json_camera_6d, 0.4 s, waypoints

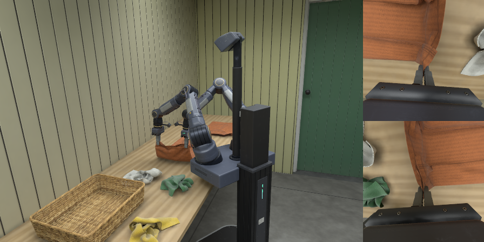R 34 175 1829, -5 98 21, 40 -17 90, 3. L -170 162 1920, -1 97 25, -41 22 -89, 4. Base. Camera 1612, -5 -96 -28
{"right": {"position": [0.034, 0.175, 1.829], "rotation": [-0.915, -0.127, 0.383, 0.400, -0.172, 0.900], "gripper": 0.003}, "left": {"position": [-0.170, 0.162, 1.920], "rotation": [0.914, 0.106, -0.393, -0.407, 0.223, -0.886], "gripper": 0.004}, "base": [0.000, 0.000, 0.000]}

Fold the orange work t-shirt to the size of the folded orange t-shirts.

{"right": {"position": [0.044, 0.143, 1.846], "rotation": [-0.913, -0.148, 0.380, 0.397, -0.117, 0.910], "gripper": 0.001}, "left": {"position": [-0.161, 0.129, 1.936], "rotation": [0.914, 0.119, -0.389, -0.406, 0.192, -0.894], "gripper": 0.002}, "base": [0.000, 0.000, -0.001]}
